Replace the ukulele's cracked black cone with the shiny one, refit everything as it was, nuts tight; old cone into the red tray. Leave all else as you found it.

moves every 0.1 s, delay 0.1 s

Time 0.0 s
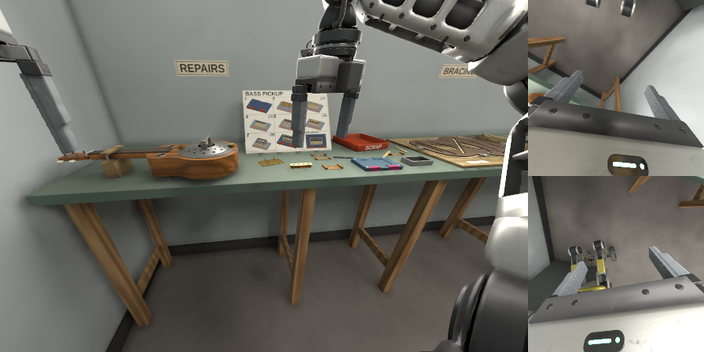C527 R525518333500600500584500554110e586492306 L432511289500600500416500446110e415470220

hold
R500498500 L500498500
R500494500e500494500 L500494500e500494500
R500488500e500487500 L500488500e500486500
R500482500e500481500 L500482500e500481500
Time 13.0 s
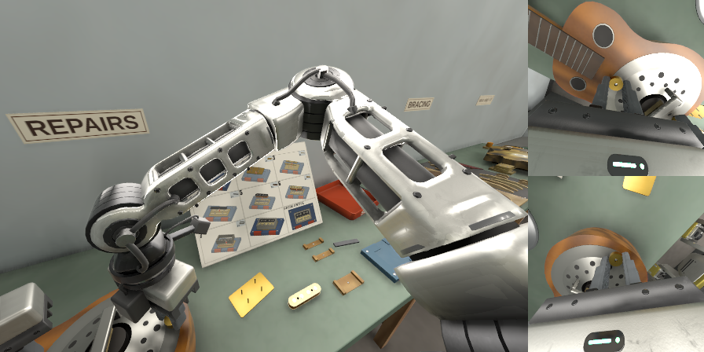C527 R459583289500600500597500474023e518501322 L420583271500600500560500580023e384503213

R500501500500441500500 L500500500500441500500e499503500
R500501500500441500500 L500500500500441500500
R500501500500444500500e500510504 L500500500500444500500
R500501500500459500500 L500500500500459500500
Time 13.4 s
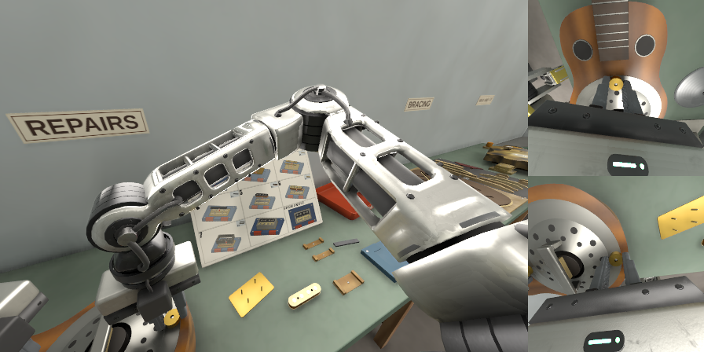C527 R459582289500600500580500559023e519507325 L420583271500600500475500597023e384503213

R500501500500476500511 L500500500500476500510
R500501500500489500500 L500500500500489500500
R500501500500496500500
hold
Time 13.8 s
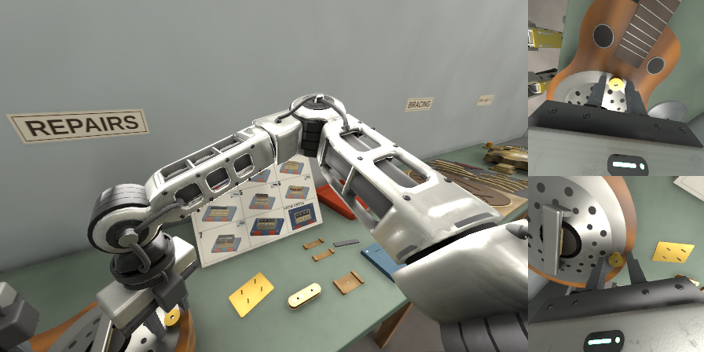C527 R459583289500600500549500587034e519510326 L420583271500600500437500577033e384502213

hold
hold
R500499500500518500500 L500500500500518500500
R500499500500537500500e499491496 L500500500500537500500
R500500500500549500500 L500500500500549500500
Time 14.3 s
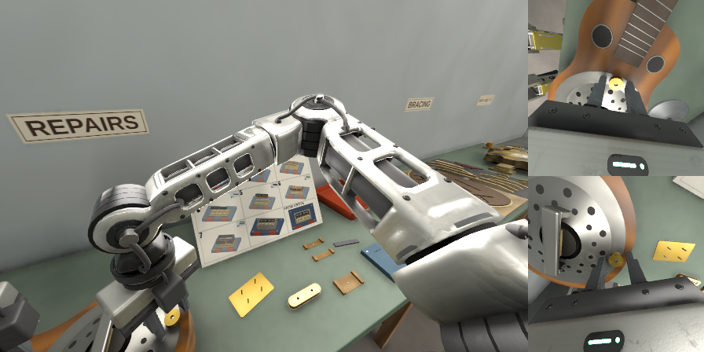C527 R459583289500600500557500582034e519509326 L420583271500600500445500584033e384502213

R500500500500556500500 L500501500500555500500
R500500500500558500500e498488494 L500500500500558500500e498505500
R500500500500559500500 L500500500500559500500
R500500500500559500500 L500500500500559500500
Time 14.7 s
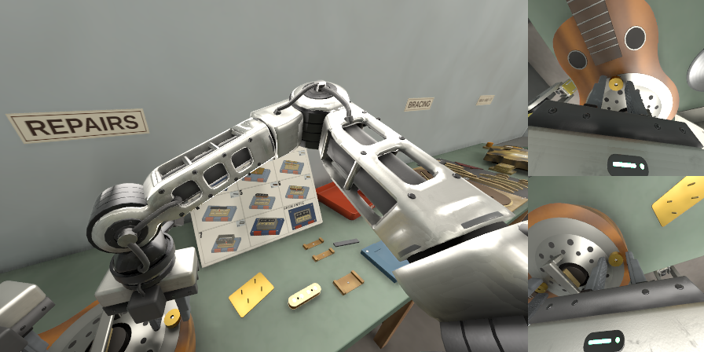C527 R459583289500600500599500515034e519504323 L420583271500600500522500597033e383505213

R500500500500559500500e498487493 L500500500500559500500
R500500501500559500500 L500500500500559500500
R500500500500559500500 L500500500500559500500e498504499
R500500500500558500500e497484489 L499500500500559500500
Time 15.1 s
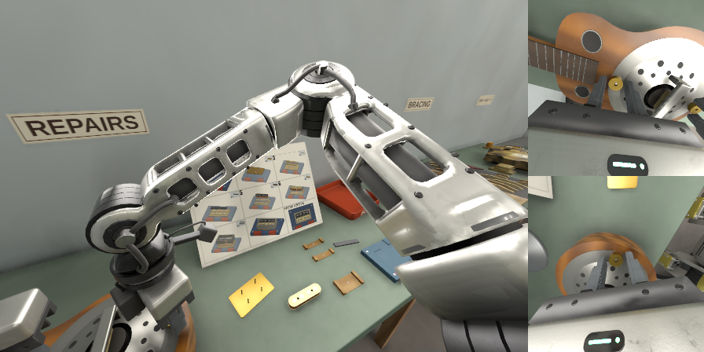C527 R459583290500600500573500432034e518499320 L420583271500600500590500543033e381509213

R500500500500558500500 L500500500500559500500
R500500500500559500500 L500500500500559500500
R500500500500559500500 L500501500500559500500e498505499
R500500500500559500500 L500500500500559500500
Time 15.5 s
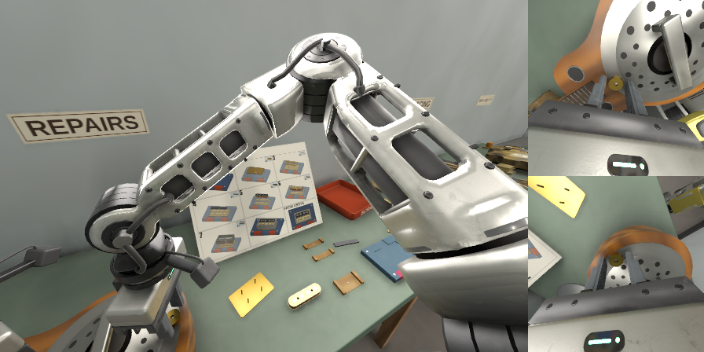C527 R459583290500600500493500400034e517492316 L420583271500600500590500456033e380511213

R500500500501559500500e494481481 L500500500500559500500
R500500500501559500500 L500500500500558500500
R500500500500558500500 L500500499500558500500e499503499
R500500500500558500500 L500500500500559500500
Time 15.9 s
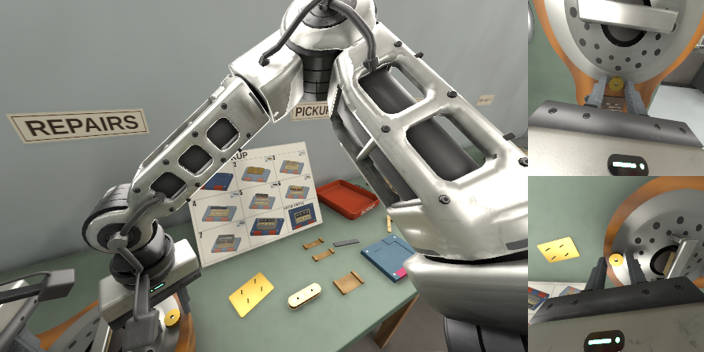C527 R459583290500600501417500444034e514485308 L420583271500600500522500402033e380513212

R500499500500559500500 L500500501500559500500
R500500500500559500500 L500500500500559500500e500503501
R500500500500555500500 L500500500500556500500
R500500500500540500500 L500500500500541500500
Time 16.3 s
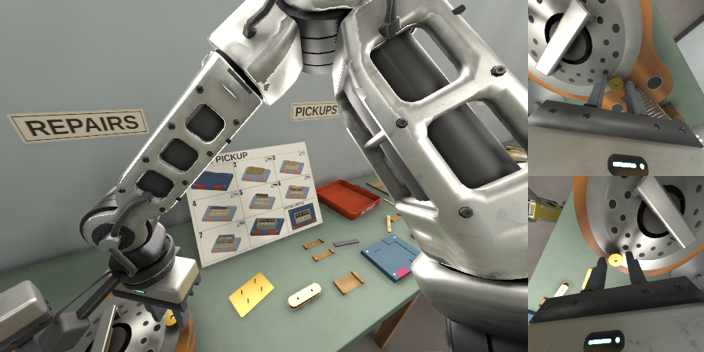C527 R459583290500600500404500529034e511478298 L420583271500600500438500422033e379515212

R500500500500524500466 L500500500499524500466
R500500500500511500500 L500500500499511500500
L501500500500503500500
hold
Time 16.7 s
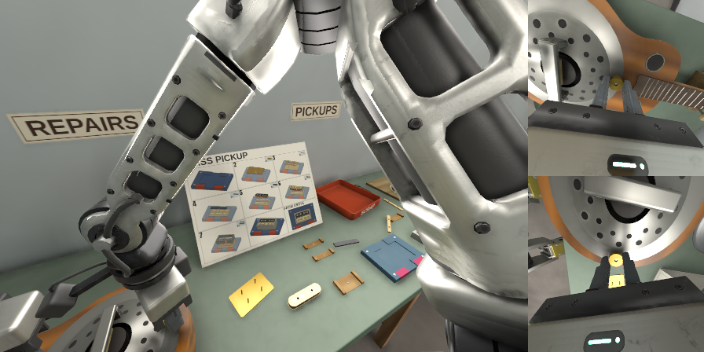C527 R459583289500600500425500566023e509476293 L420583271500600500411500455023e379516212

R500500500500496500500 L500500500500497500500
R500500500500482500500 L500500500500482500500e501496500
R500500500500465500500 L500500500500465500500
R500500500500452500500 L500500500500452500500
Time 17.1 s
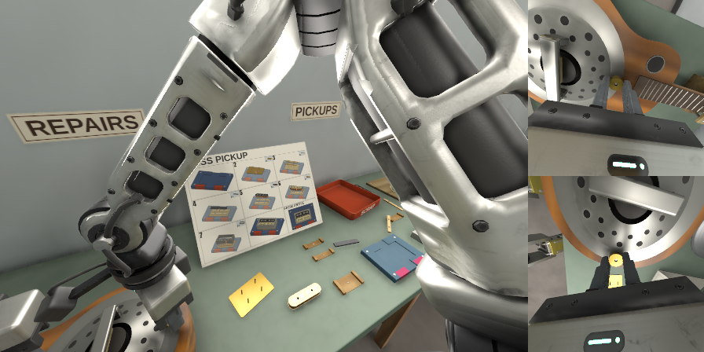C527 R459583289500600500418500557023e510476294 L420583271500600500416500445023e379515212

R500500500500445500500 L500500500500444500500e501495500
R500500500500442500500 L500500500500442500500
R500500500500441500500 L500500500500441500500
R500500500500441500500 L500500500500441500500e502494500
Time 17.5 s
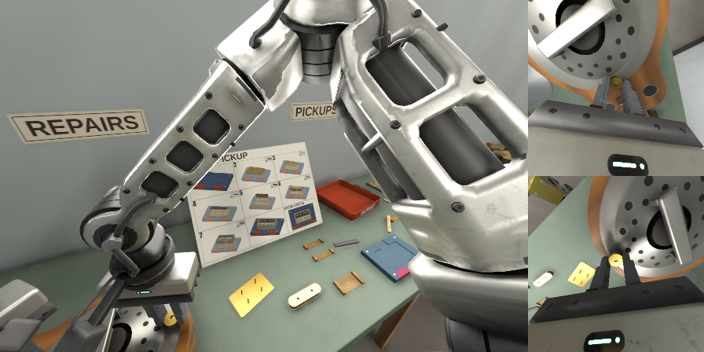C527 R459583289500600500402500481023e513482304 L420583271500600500481500402023e380514212

R500500500500441500500e506516517 L500500500500441500500
R500500500500442500500 L500500500500441500500
R500500500500442500500 L500500500500441500500
R500500500500441500500 L500500500500441500500e502494501
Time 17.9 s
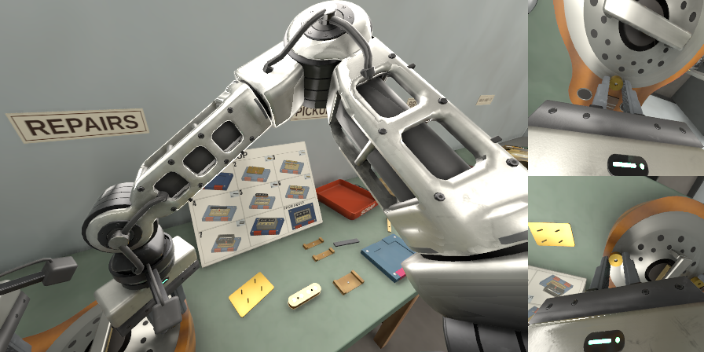C527 R459583289500600500454500411023e516489313 L420582271500600500565500424023e380511212

R500500500500441499500 L500500500500441500500
R500500500500441499500e502514510 L500500500500441500500
R500500500500441500500 L500500500500441500500
R500500500500441499500 L500500500500441500500e503493501
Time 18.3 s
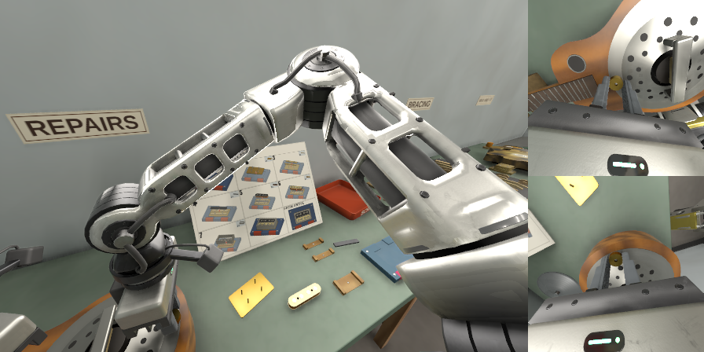C527 R459583289500600500541500409023e517496319 L420583271500600500600500503023e381509212

R500500500500442499500 L500500500500441500500
R500500500500442500500e501511506 L500500500500441500500
R500500500500441500500 L500500500500441500500
R500500500500441500500 L500500500500441500500e503492501
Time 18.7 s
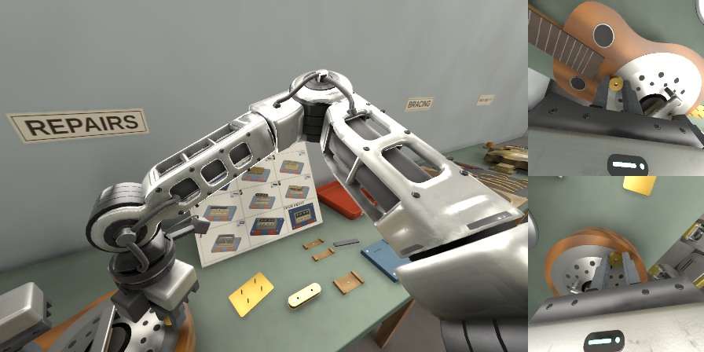C527 R459583289500600500597500474023e519502322 L420583271500600500560500580023e382507213

R500500500500441500500 L500500500500442500500
R500500500500441500500e500510504 L500500500500442500500
R500500500500444500500 L500500500500444500500
R500500500501459500500 L500500500500458500500e504493501
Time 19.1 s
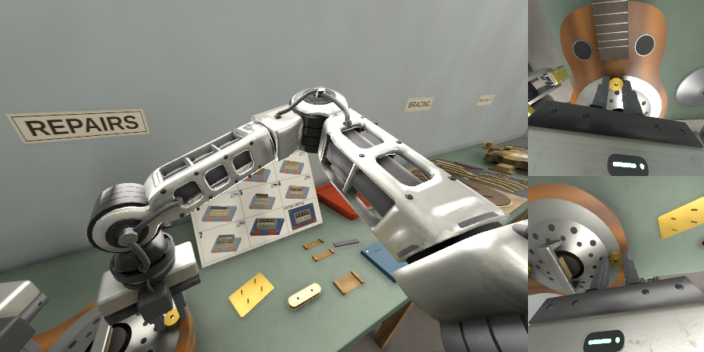C527 R459583289500600500580500560023e519508325 L420583271500600500475500597023e383504213

R500500500501476500511 L500500500500476500511
R500500500500489500500 L500500500500489500500
hold
hold
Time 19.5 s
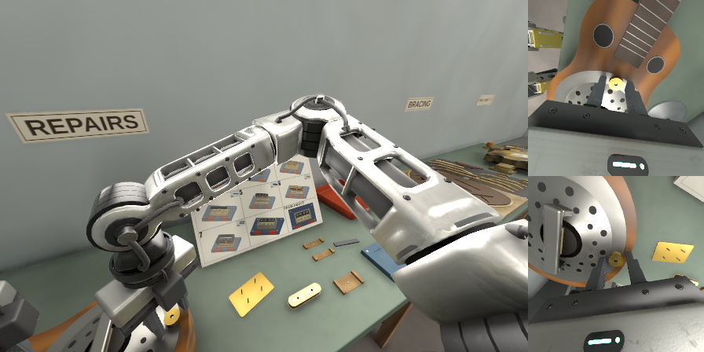C527 R459582289500600500548500588034e519510326 L420582271500600500437500577034e384501213

hold
hold
R500500500501518500500 L500500500500518500500
R500500500500537500500e498491496 L500500500500537500500
R500500500500549500500 L500500500500549500500
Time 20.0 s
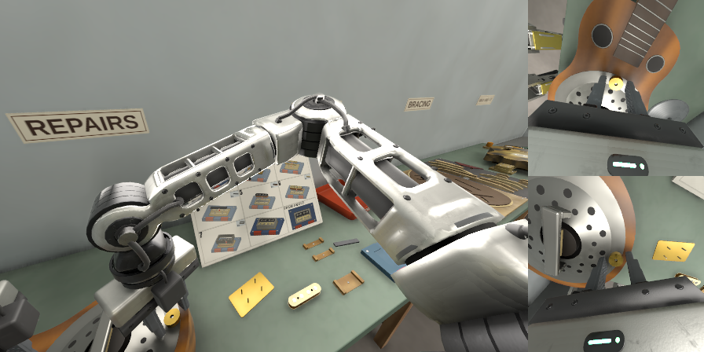C527 R459582289500600500557500582034e519509326 L420582271500600500445500584034e384502213

R500500501500555500500 L500501500500556500500
R500500500500558500500e499489495 L500501500500558500500e497506499
R500500500500559500500 L500500500500558500500
R500500500500559500500 L500499500500559500500
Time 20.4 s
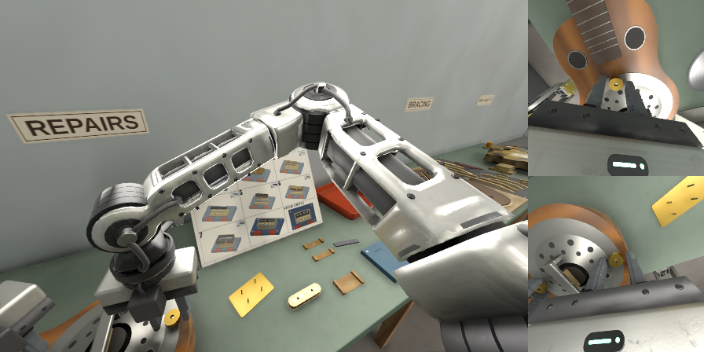C527 R459583289500600500599500515034e519505324 L420583271500600500523500597034e382506213

R500500500500559500500e498486493 L500500500500559500500e498506499
R500500500500559500500 L499500500500559500500
R500500500500559500500 L500500500500559500500
R500500500500559500500e497485490 L500500500500559500500e498505499
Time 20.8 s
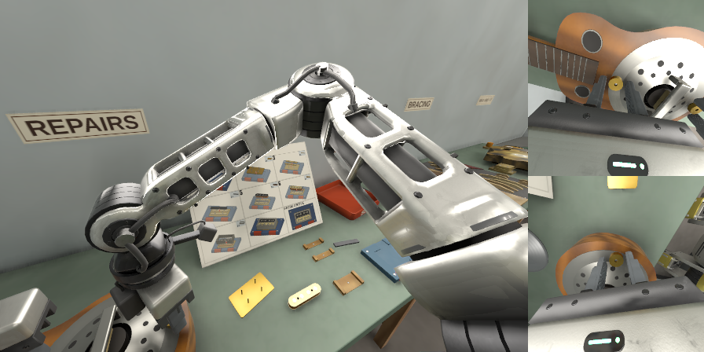C527 R459583290500600500574500432034e518499321 L420583271500600500590500543034e381508213

R500500500501559500500 L500500500500559500500
R500500500501558500500 L500500499500559500500
R500500500500558500500 L500500500500559500500e499504500
R500499500500559501500 L500500500500559500500
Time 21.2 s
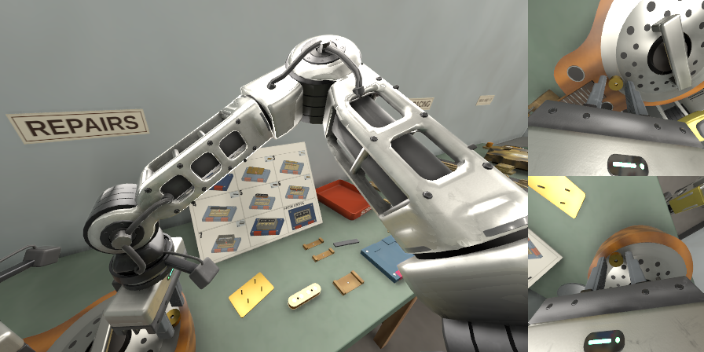C527 R459583290500600500493500400034e516493316 L420583271500600500590500456034e380511213

R500499500500559501500e495481482 L500500500500559500500
R500500500500559500500 L500500500500559500500
R500500500500559500500 L500500500500558500500e500503501
R500500500500559500500 L500500500500558500500
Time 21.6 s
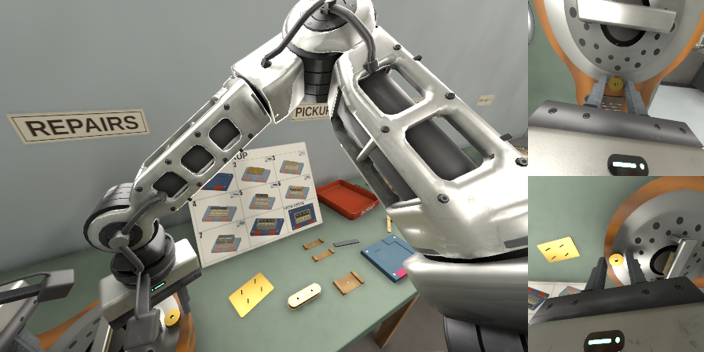C527 R459583290500600500418500443034e514485309 L420583271500600500522500402034e380513212

R500500500500558500500 L500500500500559500500
R500500500500558500500 L500500500500559500500e499504500
R500500500500556500500 L500500500500556500500
R500500500500541500500 L500500500500541500500
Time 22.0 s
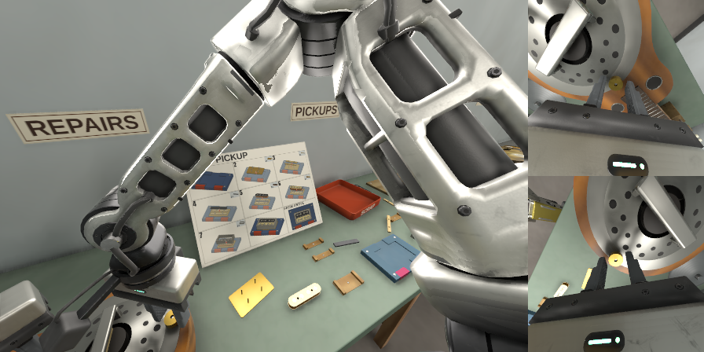C527 R459583290500600500404500529034e512479299 L420583271500600500438500422034e379515212

R500500500500523500466 L500501500499524500466
R500500500500510500500 L500500501500511500500
R500500500500503500500 L500500500500503500500
hold
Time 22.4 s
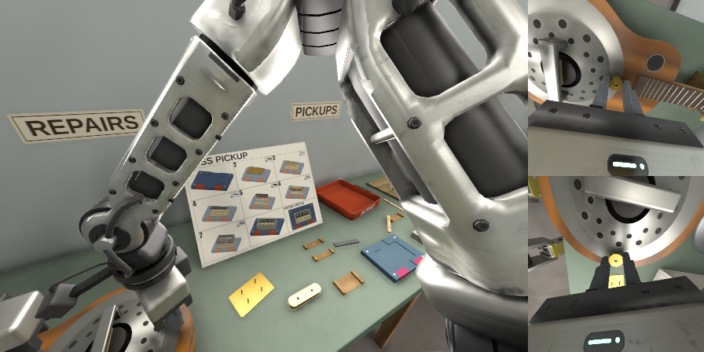C527 R459583289500600500425500566023e510476293 L420583271500600500411500455023e379516212

R500500500500497500500 L500500500500497500500
R500500500500482500500 L500500500500482500500e501495500
R500500500500464500500 L500500500500465500500
R500500500500452500500 L500500500500452500500
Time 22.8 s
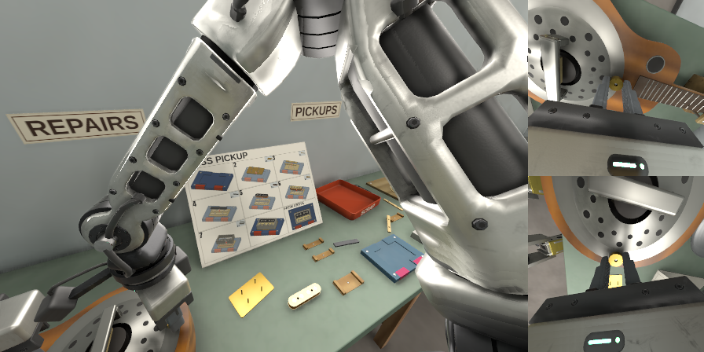C527 R459583289500600500418500557023e510477295 L420583271500600500416500445023e379516212

R500500500500445500500 L500500500500444500500
R500500500500442500500 L500500500500442500500e502494500
R500500500500441500500 L500500500500441500500
R500500500500441499500 L500500500500441500500
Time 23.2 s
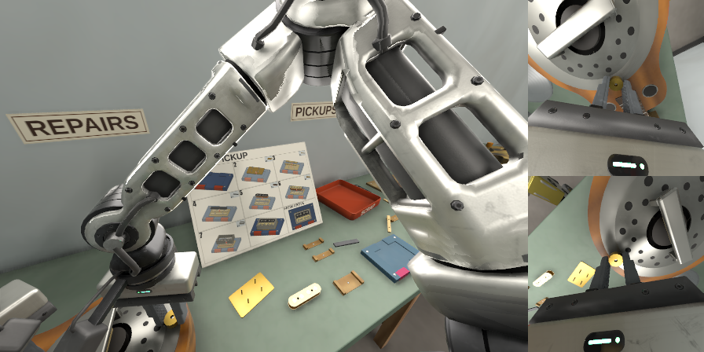C527 R459583289500600500402500481023e514482305 L420583271500600500481500402023e380514212

R500500500500442499500e505515518 L500500500500441500500e501494501
R500500500500442500500 L500500500500441500500
R500500500500441499500 L500500500500441500500
R500500500500441499500 L500500500500441500500e502494500
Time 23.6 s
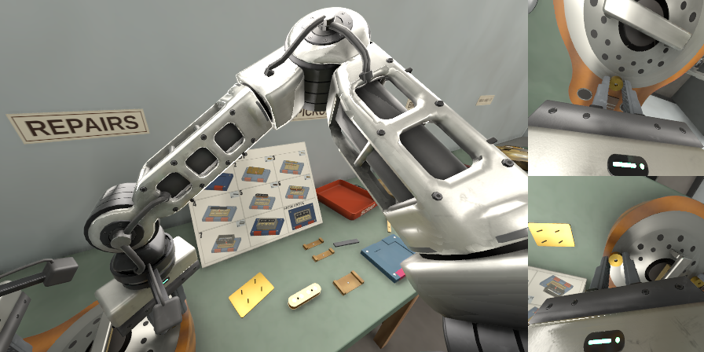C527 R459583289499600500454500411023e516490314 L420583271500600500565500424023e380512212

R500500500500441500500e503514510 L500500500500441500500
R500500500500441500500 L500500500500441500500
R500500500501441500500 L500500500500441500500
R500500500501442500500 L500500500500441500500e502493500
